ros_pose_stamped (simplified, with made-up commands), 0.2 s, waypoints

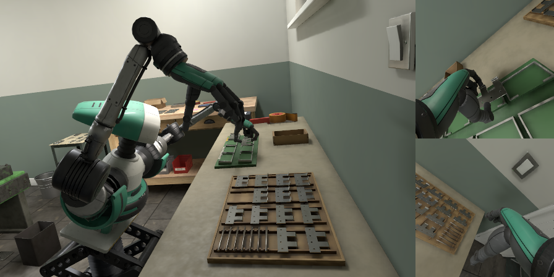R 554 -350 1174, -1 0 -100, 100 0 -1, 96, tips 15 -12 123, 21 106 124, 4 106 125, -13 107 122, -28 104 102. L 549 406 910, 2 -1 -100, -100 -1 -2, 26, tips 16 -18 107, 17 -74 107, 6 -45 64, -10 -41 57, -22 -41 53. Base. Camera 685 -961 1304, -22 94 -25, 97 20 -13
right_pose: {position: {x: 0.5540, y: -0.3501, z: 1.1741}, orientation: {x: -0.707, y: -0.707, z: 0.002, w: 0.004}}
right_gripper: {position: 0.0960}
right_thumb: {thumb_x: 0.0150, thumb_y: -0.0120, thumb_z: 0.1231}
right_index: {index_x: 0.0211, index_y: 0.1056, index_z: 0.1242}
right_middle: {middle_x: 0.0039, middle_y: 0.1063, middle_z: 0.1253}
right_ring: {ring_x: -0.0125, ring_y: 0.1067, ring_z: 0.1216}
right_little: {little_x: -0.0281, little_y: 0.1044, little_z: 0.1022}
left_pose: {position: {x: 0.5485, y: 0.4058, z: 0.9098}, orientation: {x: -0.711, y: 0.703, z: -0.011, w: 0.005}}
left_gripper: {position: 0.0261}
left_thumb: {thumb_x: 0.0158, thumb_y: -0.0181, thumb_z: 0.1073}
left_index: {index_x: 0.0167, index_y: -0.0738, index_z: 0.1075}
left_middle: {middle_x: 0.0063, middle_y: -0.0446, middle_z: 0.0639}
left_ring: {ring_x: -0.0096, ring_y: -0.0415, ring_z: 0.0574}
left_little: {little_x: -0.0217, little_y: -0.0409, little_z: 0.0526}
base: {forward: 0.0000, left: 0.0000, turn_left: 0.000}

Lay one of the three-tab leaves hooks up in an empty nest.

right_pose: {position: {x: 0.5538, y: -0.3511, z: 1.1739}, orientation: {x: -0.707, y: -0.707, z: 0.000, w: 0.000}}
left_pose: {position: {x: 0.5485, y: 0.4568, z: 0.9098}, orientation: {x: -0.709, y: 0.705, z: -0.018, w: 0.013}}
left_gripper: {position: 0.0108}
left_thumb: {thumb_x: 0.0160, thumb_y: -0.0214, thumb_z: 0.1062}
left_index: {index_x: 0.0172, index_y: -0.0698, index_z: 0.1066}
left_middle: {middle_x: 0.0063, middle_y: -0.0447, middle_z: 0.0639}
left_ring: {ring_x: -0.0097, ring_y: -0.0405, ring_z: 0.0585}
left_little: {little_x: -0.0213, little_y: -0.0408, little_z: 0.0532}
base: {forward: -0.0002, left: -0.0001, turn_left: 0.001}
